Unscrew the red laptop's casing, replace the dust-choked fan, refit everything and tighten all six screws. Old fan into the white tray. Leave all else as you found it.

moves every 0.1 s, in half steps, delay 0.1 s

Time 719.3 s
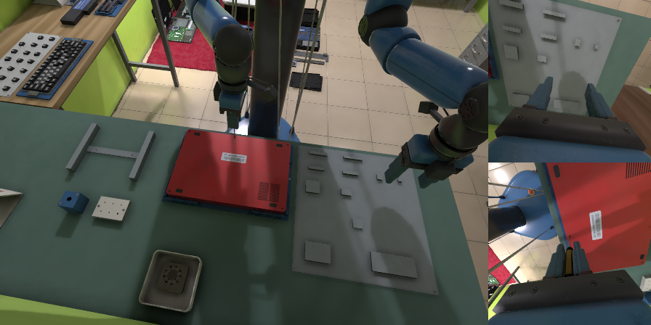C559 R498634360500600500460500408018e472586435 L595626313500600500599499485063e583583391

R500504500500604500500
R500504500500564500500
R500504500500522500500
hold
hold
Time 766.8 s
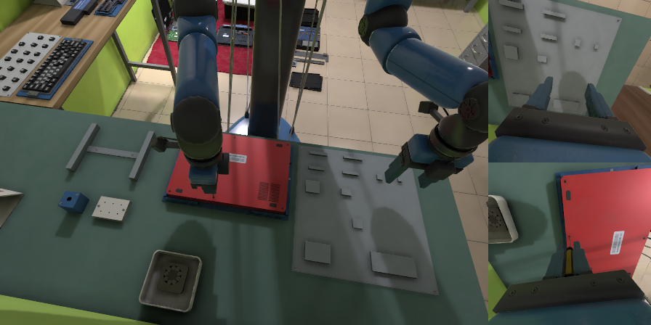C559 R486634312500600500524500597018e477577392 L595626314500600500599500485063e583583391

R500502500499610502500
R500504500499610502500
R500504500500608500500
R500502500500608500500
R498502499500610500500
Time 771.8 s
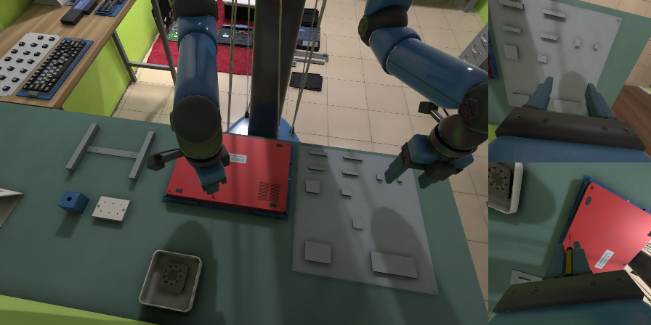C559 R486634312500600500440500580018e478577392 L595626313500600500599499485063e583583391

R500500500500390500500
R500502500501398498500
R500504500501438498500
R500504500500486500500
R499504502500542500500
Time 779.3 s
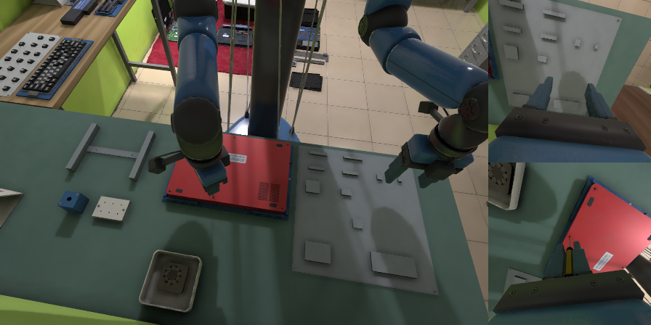C559 R486635312500600500462500593018e478577392 L595626314500600500599499485063e583583391

R500502500500610500500
R500502500500610500500
R500502500500610500500
R500502500500610500500
R500504500500610500500
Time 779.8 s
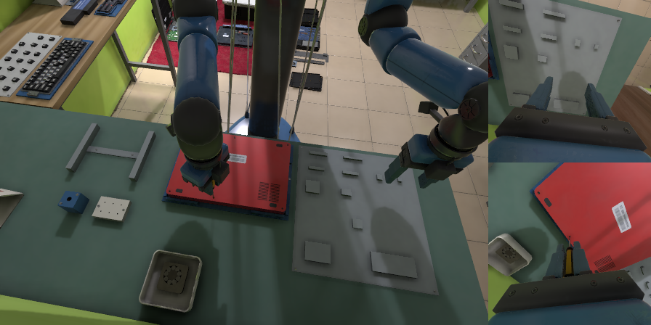C559 R486635312500600500569500572018e478577392 L595626313500600500599499485063e583583391

R500504500500610500500
R500502500500610500500
R500502500500610500500
R500502500500610500500
R498502499498610499500
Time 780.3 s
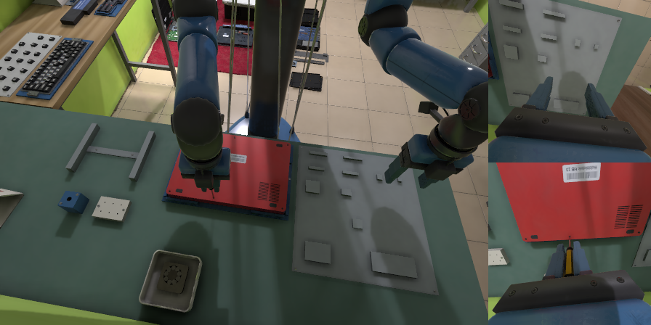C559 R486635312500600501597500476018e478576391 L595626313500600500599499485063e583583391

R498504499498608499500
R500504500500610500500
R500502500500610500500
R500502500500608500500
R500502500500608500500
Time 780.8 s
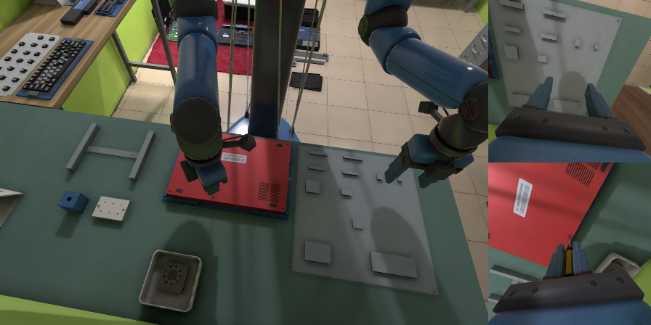C559 R486635312500600500529500404018e477577392 L595626313500600500599499485063e583583391

R500504500500610500500
R500504500500610500500
R500504500500608500500
R500504500500608500500
R501502498500610500500
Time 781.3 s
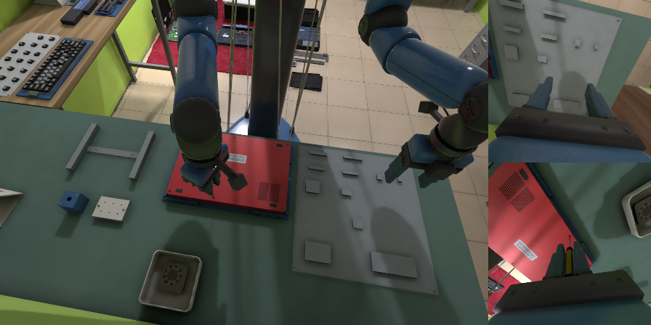C559 R486635312500600500432500427018e477577392 L595626314500600500599499485063e583583391

R501502498500602500500
R500502500499562502500
R500502500499522502500
R498502499500504500500
hold
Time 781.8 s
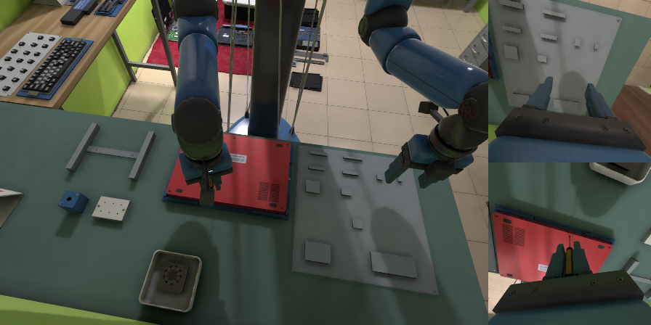C559 R486635312500600500405500469018e478576392 L595626313500600500599500485063e583583391

hold
R500498500
R500494500500490500500
R500494500500452500500
R500496500500412500500
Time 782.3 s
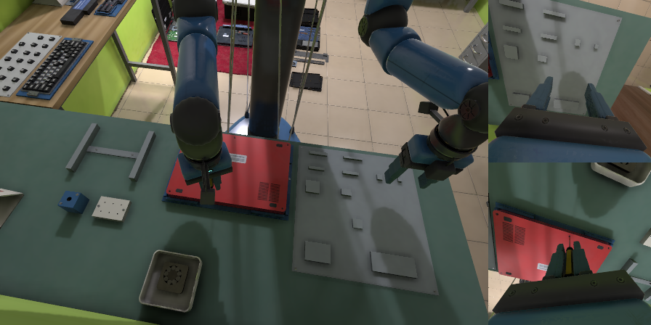C559 R486634312500600500411500454018e478577392 L595626313500600500599499485063e583583391

R500498500500394500500
R500500500500392500500
R500500500500392500500
R499498502500390500500
R499498502501390498500
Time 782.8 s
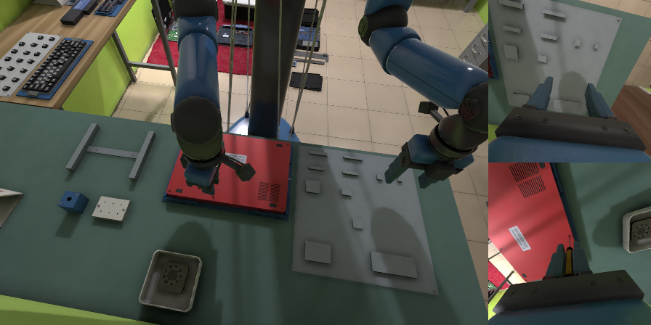C559 R486634312500600500483500401018e478576391 L595626313500600500599499485063e583583391

R500500500501392498500
R500500500500392500500
R500500500500392500500
R500500500500390500500
R500498500500390500500
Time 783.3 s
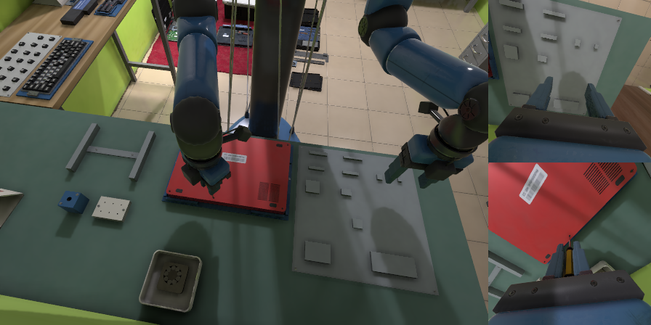C559 R486634312500600500577500436018e478576392 L595626313500600500599499485063e583583391

R499498502500392500500
R499500502500390500500
R500500500500390500500
R500498500500392500500
R500498500500392500500
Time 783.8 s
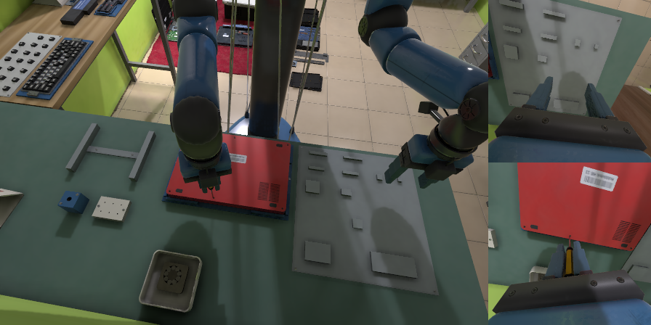C559 R486634312500600500590500543018e478577392 L595626313500600500599499485063e583583391

R500500500500390500500
R500500500500390500500
R500498500500392500500
R502498501500392500500
R502500501500390500500
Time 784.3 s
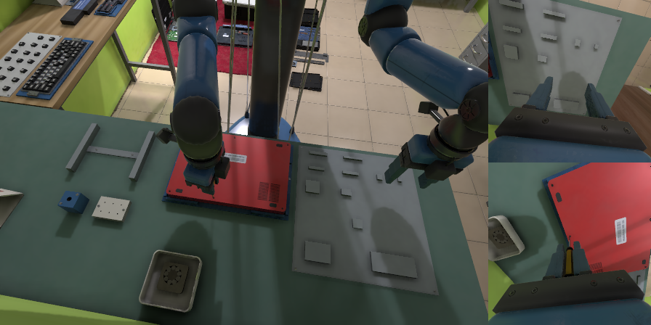C559 R486634312500600500518500598018e478577392 L595626313500600500599499485063e583583391

R500500500500390500500
R500500500500392500500
R499500502500392500500
R499500502500392500500
R500500500500390500500
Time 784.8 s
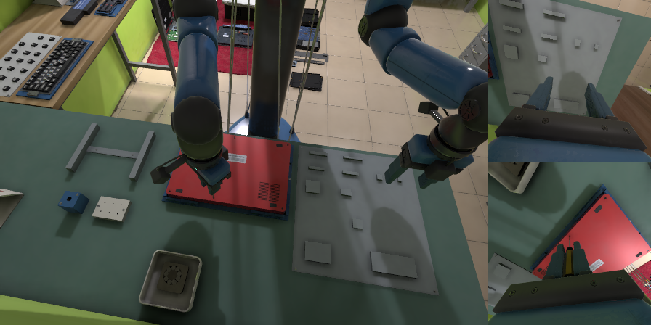C559 R486634312500600500424500565018e478577392 L595626313500600500599499485063e583583391

R500500500500398500500
R500504500501438498500
R500506500501486498500
R500504500500542500500
R500504500499588502500
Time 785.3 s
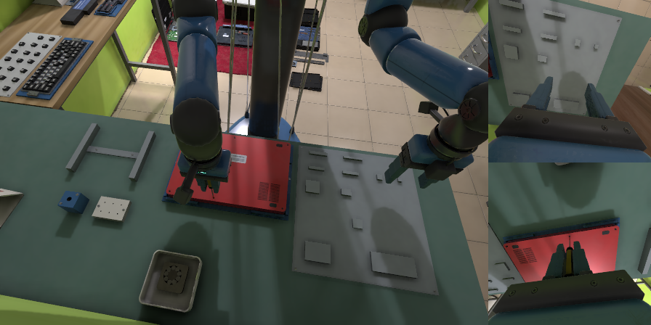C559 R486635312500600500403500526018e478576391 L595626313500600500599499485063e583582391

R500504500500608500500
R500504500500610500500
R500504500500610500500
R500502500500612500500
R500502500500612500500
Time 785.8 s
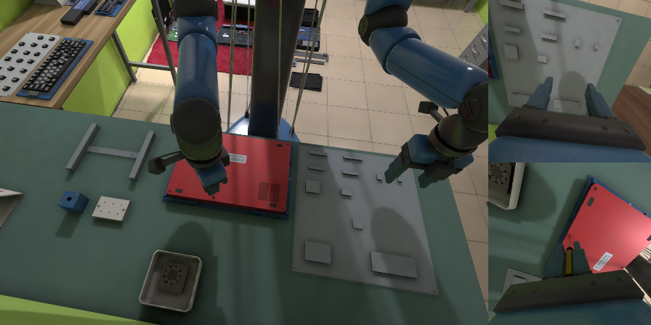C559 R486635312500600500462500592018e478576391 L595626313500600500599499485063e583583391

R500502500499610502500
R500502500499610502500
R500504500500612500500
R500504500500612500500
R500502500500610500500
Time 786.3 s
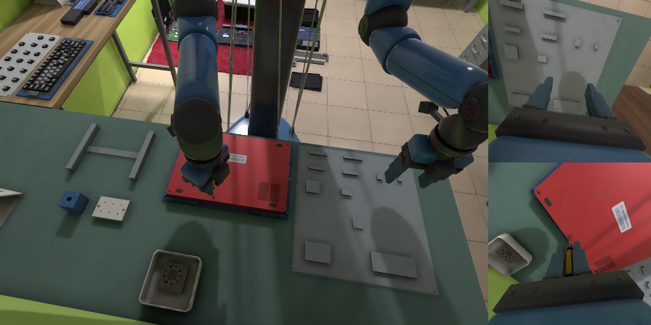C559 R486635312500600500569500572018e478576391 L595626314500600500599499485063e583583391

R500502500500610500500
R500502500500610500500
R500504500500608500500
R500504500500610500500
R500504500498610499500
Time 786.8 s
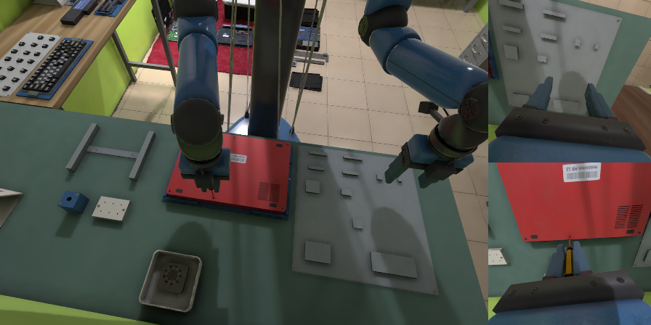C559 R486635312500600500599500487018e478576391 L595626313500600500599500485063e583583391

R500504500498610499500
R500502500500610500500
R500502500500610500500
R500504500500608500500
R500504500500608500500
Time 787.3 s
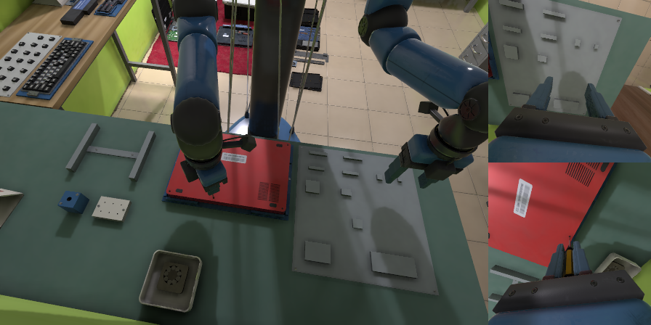C559 R486635312500600500528500404018e478577392 L595626313500600500599500485063e583583391

R498504499500610500500
R498504499500608500500
R500504500499608502500
R500502500499610502500
R498502499500610500500
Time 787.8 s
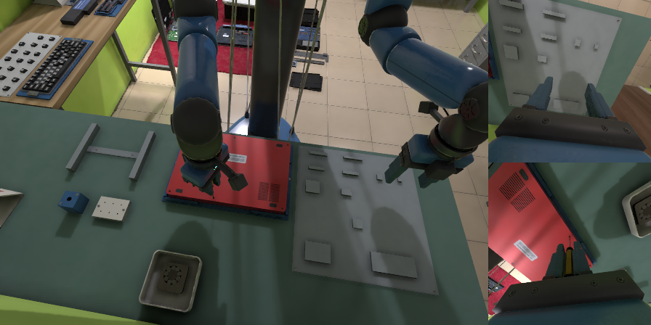C559 R486635312500600500432500427018e478577392 L595626313500600500599500485063e583583391

R498502499500602500500
R500502500499562502500
R500502500499522502500
hold
hold
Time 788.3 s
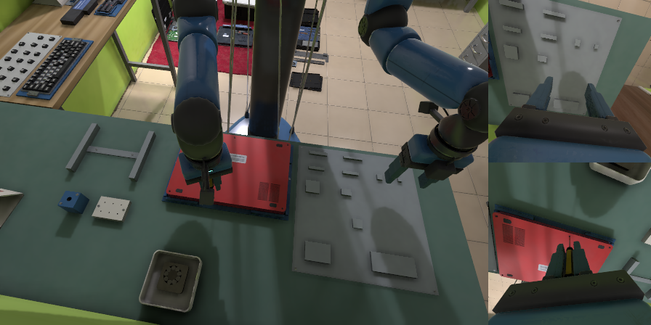C559 R486635312500600500405500469018e478577392 L595626313500600500599500485063e583583391

R498498499
R498494499500490500500
R500494500500452500500
R502496501500412500500
R502498501500394500500
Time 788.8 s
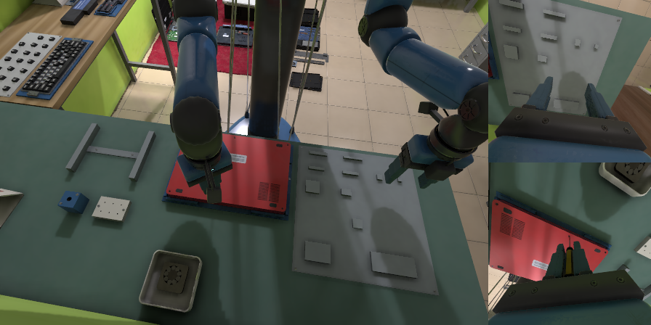C559 R486634312500600500422500438018e478577392 L595626313500600500599499485063e583583391

R500500500500392500500
R500500500500392500500
R500500500500392500500
R499500502501390498500
R499498502501390498500
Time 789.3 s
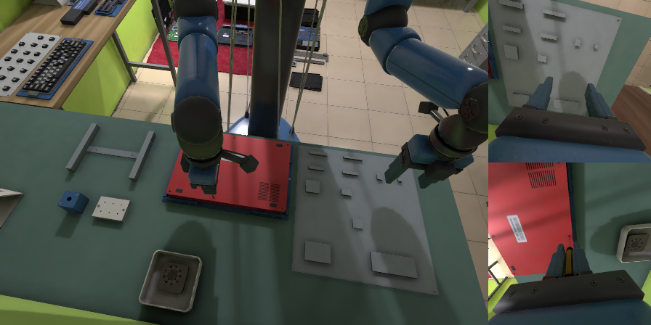C559 R486634312500600500504500400018e478577392 L595626313500600500599499485063e583583391

R500498500500390500500
R500500500500392500500
R500500500500392500500
R500498500500390500500
R500498500500390500500
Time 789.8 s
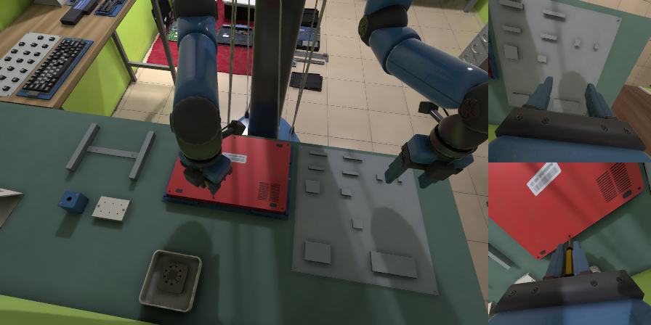C559 R486634312500600500593500462018e478577392 L595626313500600500599499485063e583583391

R500500500500390500500
R499500502500392500500
R500498500500392500500
R500498500500390500500
R500500500500390500500
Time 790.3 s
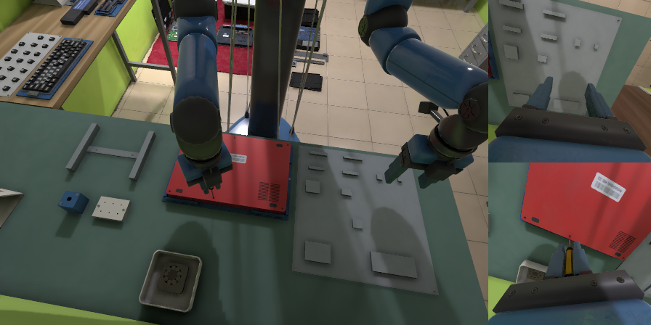C559 R486634312500600500579500561018e478576391 L595626313500600500599499485063e583583391

R500500500500392500500
R500500500500392500500
R500498500500390500500
R499498502500390500500
R500500500500392500500
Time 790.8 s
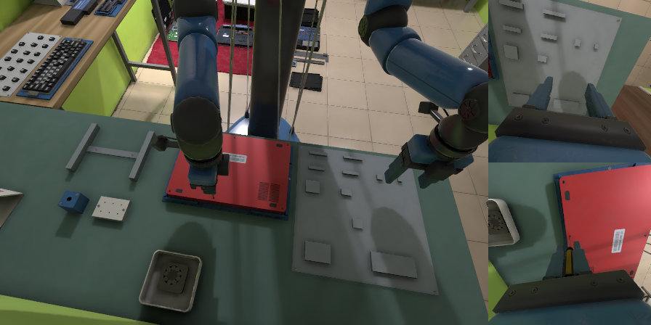C559 R486634312500600500497500600018e478576391 L595626313500600500599499485063e583583391

R500500500500392500500
R500500500500390500500
R499500502501390498500
R499500502501390498500
R500500500498398499500
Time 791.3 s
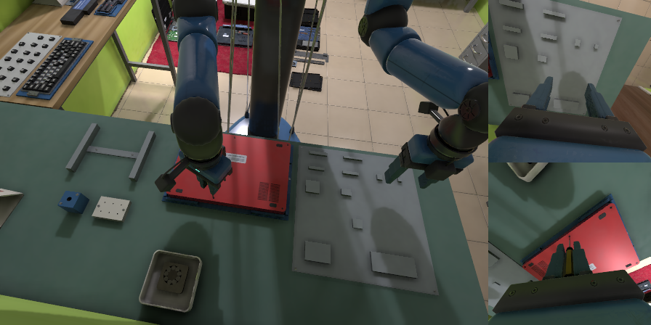C559 R486634312500600500412500548018e478576392 L595626313500600500599500485063e583583391

R500504500498438499500
R502506501500486500500
R500504500500544500500
R500504500500588500500
R500504500500606500500
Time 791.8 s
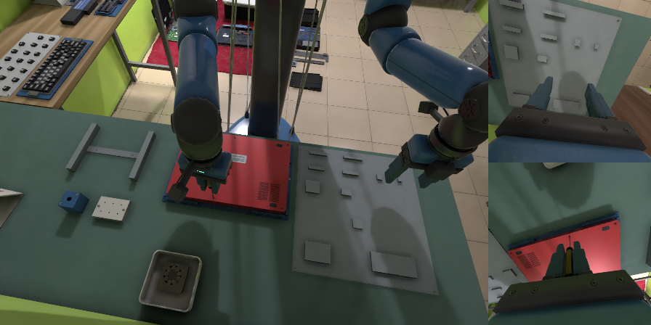C559 R486635312500600500410500544018e478577392 L595626314500600500599499485063e583582391

R500502500500610500500
R500502500500612500500
R500504500500612500500
R500504500500610500500
R500504500500610500500
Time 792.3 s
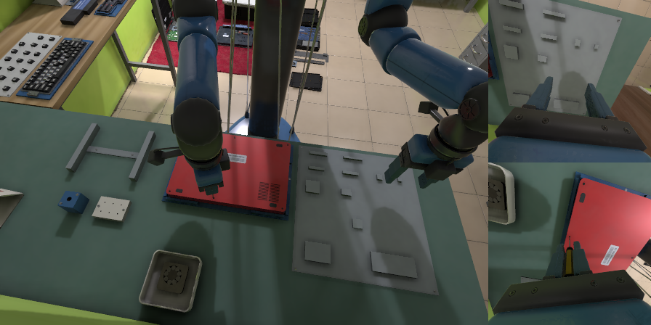C559 R486635312500600500493500600018e478576392 L595626314500600500599499485063e583583391

R500504500500610500500
R500504500500610500500
R500502500500610500500
R500502500498610499500
R500504500498610499500
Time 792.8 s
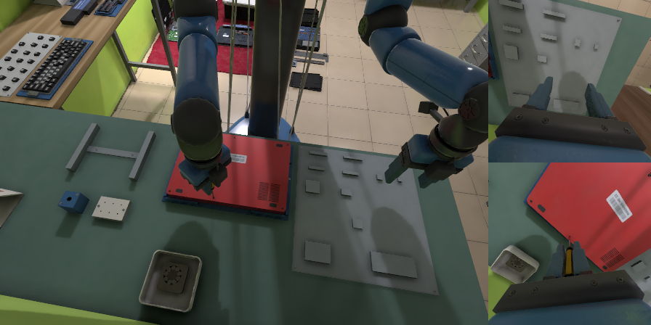C559 R486635312500600500583500556018e478577392 L595626313500600500599500485063e583583391

R500504500500610500500
R500504500502610501500
R499504502502610501500
R499504502500610500500
R499504502500610500500
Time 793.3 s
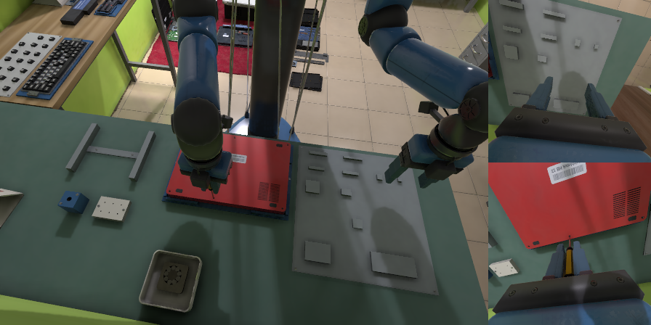C559 R486635312500600500594500467018e478576392 L595626313500600500599500485063e583583391

R499504502500610500500
R499504502500610500500
R500504500500610500500
R500504500500610500500
R499504502500608500500
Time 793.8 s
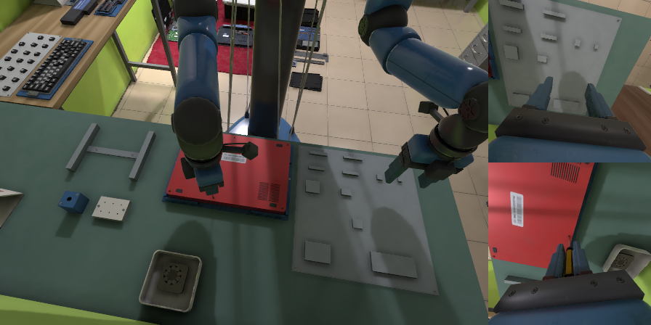C559 R486635312500600499518500402018e478577392 L595626314500600500599499485063e583583391

R499504502501608498500
R499504502501610498500
R499504502502610501500
R500504500502608501500
R500504500500602500500
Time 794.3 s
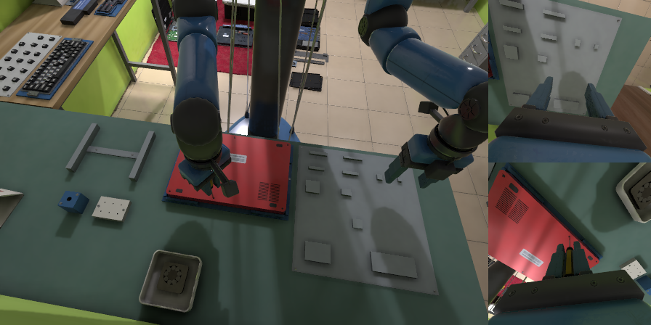C559 R486635312500600500424500435018e478577392 L595626314500600500599499485063e583583391

R500504500500564500500
R499504502500522500500
hold
hold
hold
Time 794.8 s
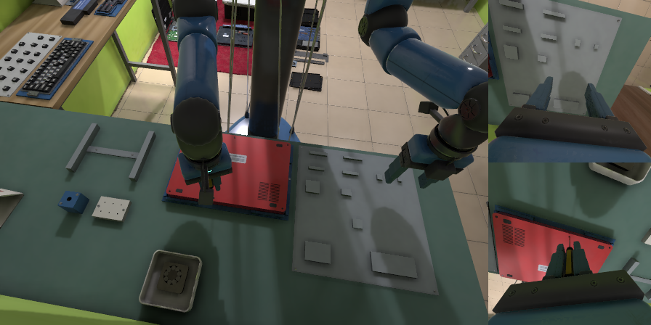C559 R486635312500600500405500469018e477577392 L595626313500600500599500485063e583583391

R500498500
R499494502500490500500
R500494500500452500500
R502498501500412500500
R502498501500394500500
R500498500500392500500
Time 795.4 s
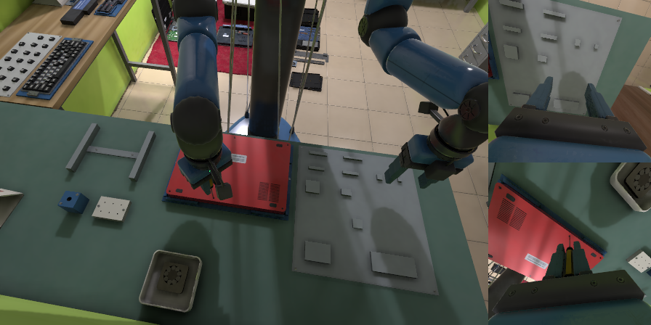C559 R486634312500600500429500430018e478577392 L595626313500600500599499485063e583583391

R500498500500392500500
R500500500500392500500
R500500500500392500500
R500500500500390500500
R500498500500390500500
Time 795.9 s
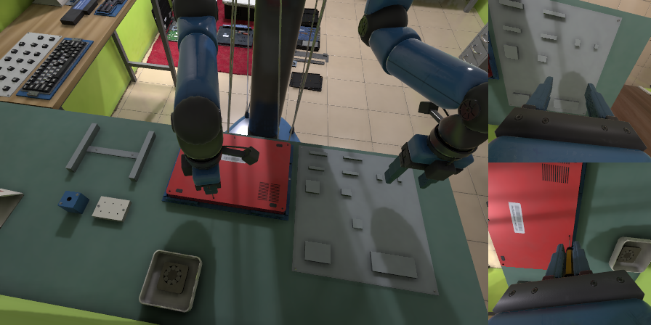C559 R486634312500600500524500403018e478577392 L595626313500600500599499485063e583583391

R499498502500390500500
R499500502500392500500
R500502500502392501500
R500502500502390501500
R500500500500398500500
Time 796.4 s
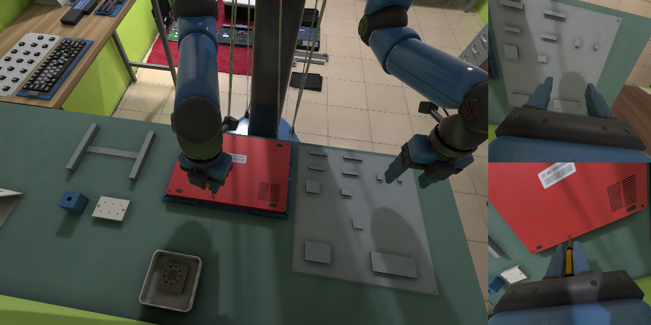C559 R486634312500600500598500482018e478577392 L595626313500600500599499485063e583583391

R500502500500436500500
R500506500500486500500
R500504500500544500500
R499504502500588500500
R499504502500606500500
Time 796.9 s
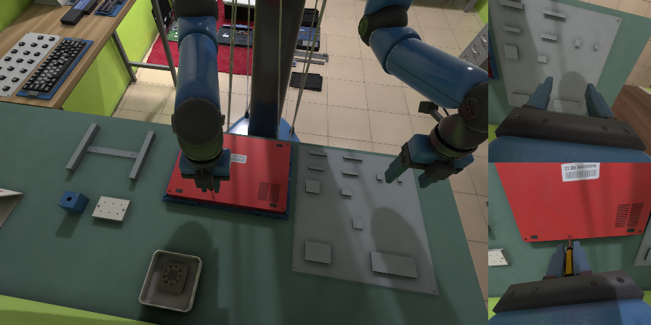C559 R486635312500600500599500487018e478576391 L595626314500600500599499485063e583582391

R499504502500610500500
R500504500500612500500
R499504502500612500500
R499504502500612500500
R499504502500612500500
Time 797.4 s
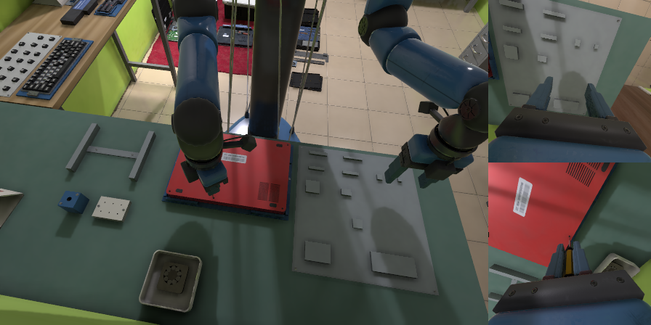C559 R486635312500600500529500404018e478577392 L595626313500600500599500485063e583583391

R500504500500612500500
R500504500500610500500
R499504502500610500500
R499504502500612500500
R499504502500612500500
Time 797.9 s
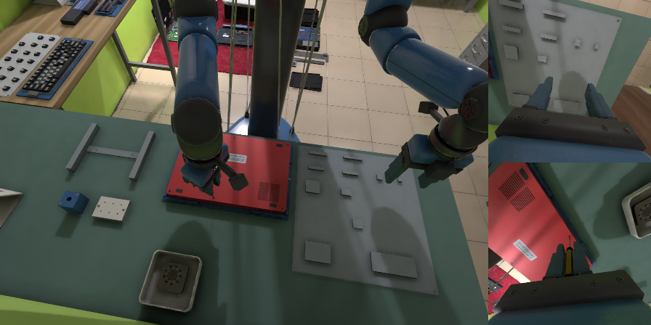C559 R486635312500600500440500420018e478577392 L595626313500600500599500485063e583583391

R500504500500604500500
R500504500500566500500
hold
hold
R499504502500502500500
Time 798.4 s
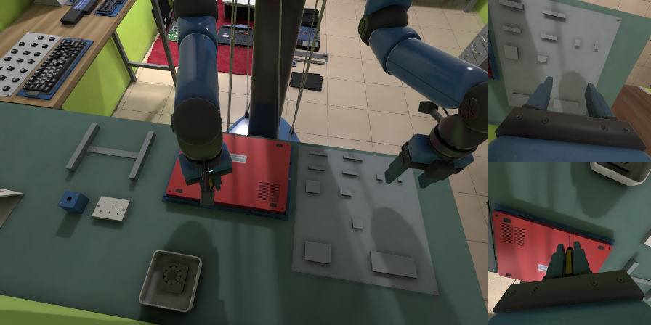C559 R486635312500600500406500467018e478577392 L595626313500600500599499485063e583583391

R499502502
R499498502
R499494502502494501500
R500494500500454500500
R500496500500412500500
R499500502500396500500
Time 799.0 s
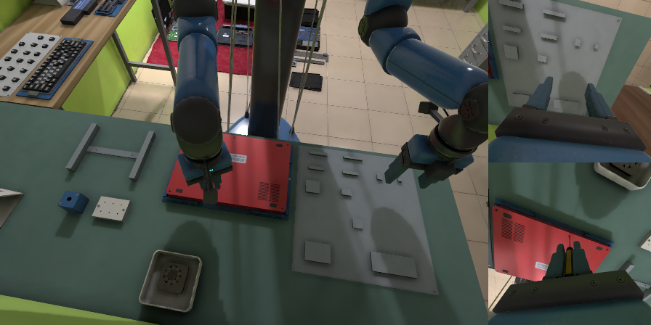C559 R486634312500600500416500446018e478577392 L595626313500600500599499485063e583583391

R500500500500392500500
R500500500500390500500
R500498500501390498500
R500498500501392498500
R500500500500392500500
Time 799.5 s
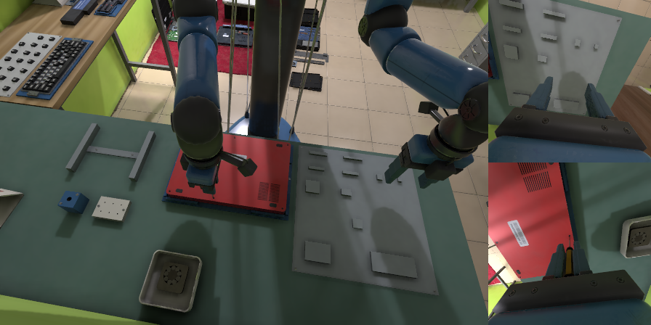C559 R486634312500600500504500400018e477577392 L595626313500600500599499485063e583583391

R502500501500390500500
R502500501500390500500
R500500500500392500500
R499502502500400500500
R499504502500436500500
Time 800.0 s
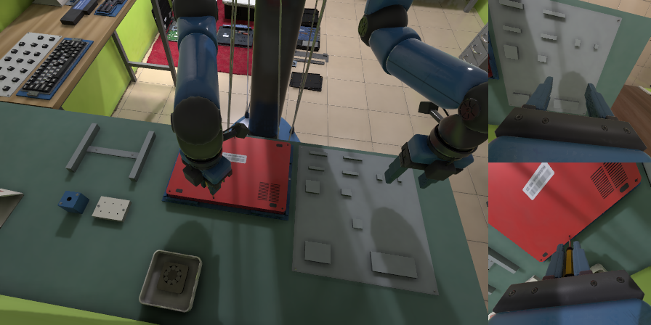C559 R486634312500600500583500444018e478577392 L595626313500600500599500485063e583583391

R500506500500486500500
R500504500500544500500
R500504500500588500500
R500504500500606500500
R499504502500610500500
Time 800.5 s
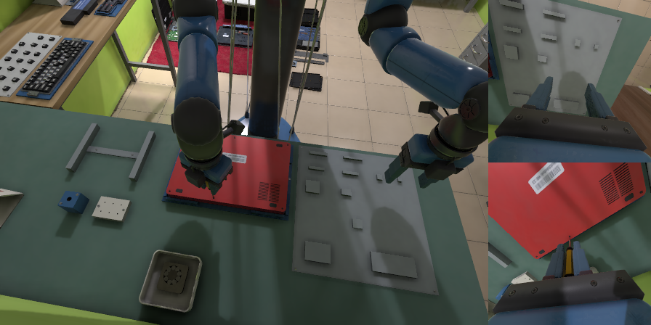C559 R486635312500600500573500432018e478577392 L595626314500600500599499485063e583583391

R499504502500612500500
R499504502500612500500
R499504502500610500500
R499504502500612500500
R500504500500612500500
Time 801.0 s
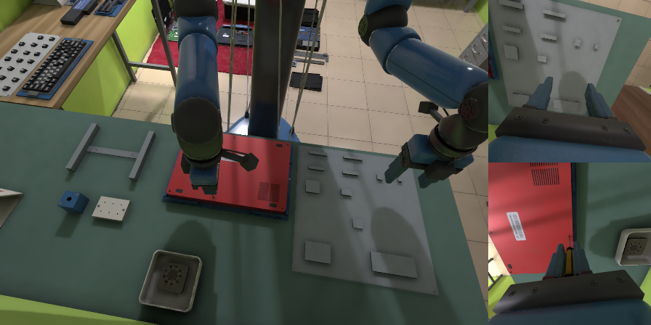C559 R486635312500600500478500402018e478577392 L595626314500600500599500485063e583583391

R500504500502612501500
R499504502500610500500
R499504502500602500500
R500504500500566500500
hold
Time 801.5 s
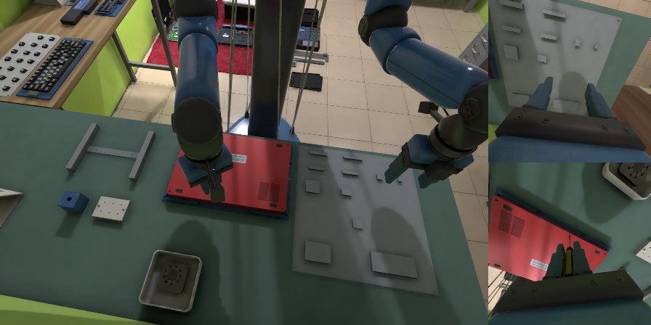C559 R486635312500600500409500458018e478577392 L595626313500600500599500485063e583583391

hold
hold
R500500500
R500494500
R500490500
R496484500500498500500
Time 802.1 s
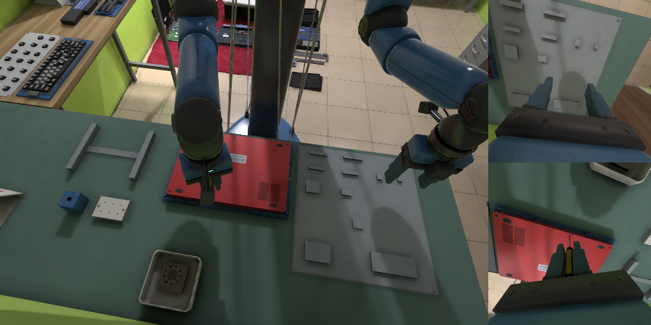C559 R486634312500600500405500468018e478577392 L595626313500600500599500485063e583583391

R470478501500484500500
R440478500500468500500
R415484496500458500500
R400490497500452500500
R394494496500450500500
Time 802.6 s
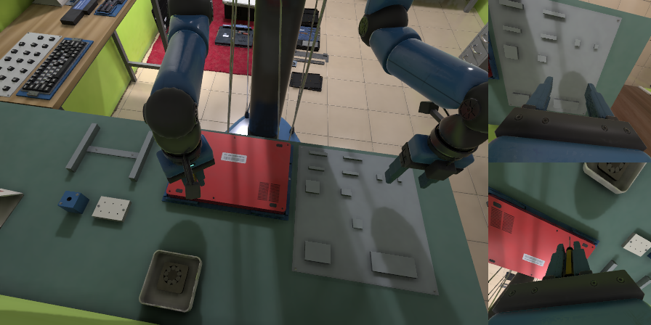C559 R471629312500600500417500445018e472577391 L595626313500600500599500485063e583583391

R394494496500450500500
R394494496502450501500
R396492497499450502500
R396492497499450502500
R396494497500450500500
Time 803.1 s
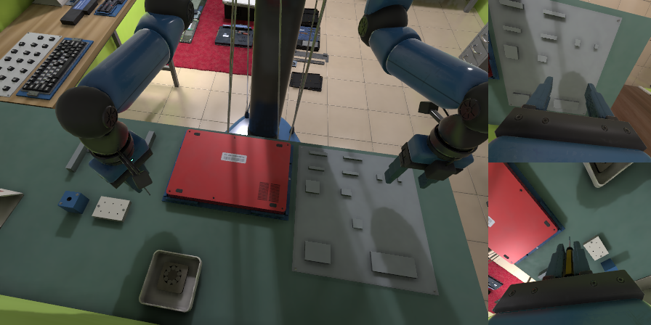C559 R445628311500600500447500415018e463574388 L595626313500600500599500485063e583583391

R395494494500450500500
R395494494499450502500
R396492497499450502500
R397494498500450500500
R404496498500454500500
